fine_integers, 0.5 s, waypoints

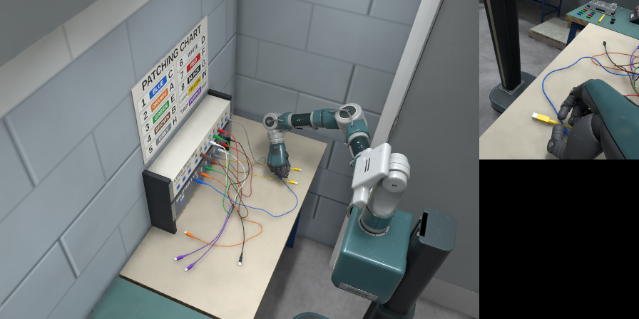R 383 -411 30, -43 -1 -90, -13 99 5, 1, tips 18 35 105, 19 57 106, 6 44 73, -10 40 65, -21 39 59. Base. Camera 146 774 1345, 25 -65 -72, -92 -39 4
38300,-41123,3042,1876,-26922,-254,50,1822,3501,10454,1897,5748,10589,619,4355,7313,-998,4032,6473,-2133,3906,5875,0,0,0

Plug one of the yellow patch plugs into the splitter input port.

38279,-40046,2842,1860,-26934,-289,588,1776,3179,10626,1832,6187,10798,662,4368,7400,-1004,4050,6477,-2092,3905,6026,19,-1,9
